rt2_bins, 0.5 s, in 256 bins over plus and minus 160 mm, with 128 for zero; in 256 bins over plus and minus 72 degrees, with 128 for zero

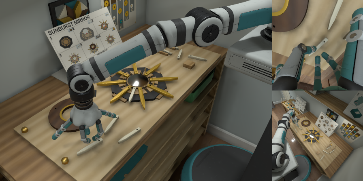R 400 668 75, 0 0 -100, -95 31 0, 23, tips 0 -19 147, 113 -37 129, 12 16 147, -11 16 147, -113 -37 129. Base. Camera -122 975 743, 54 -57 -62, -72 -69 1

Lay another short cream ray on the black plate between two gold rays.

0 126 131 126 128 128 132 218 128 128 128 128 128 128 128 128 128 128 128 128 128 128 128 128 128 128
